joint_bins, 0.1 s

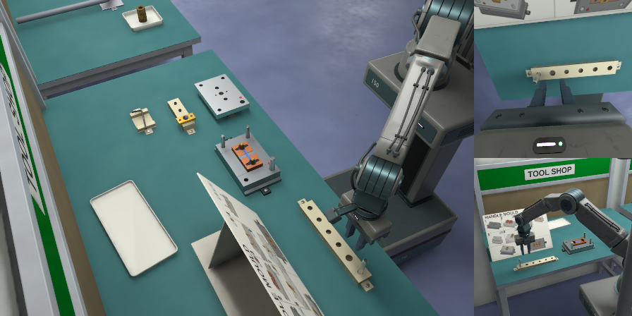R joints -39 53 -2 72 2 54 32, 565 385 109, 0 0 -100, 6 -100 0, 27. Torso joints 557. Base. Camera 1004 726 943, -26 -61 -75, -91 41 -1

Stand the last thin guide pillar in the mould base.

125 131 128 121 128 132 131 63 128 128 128 128
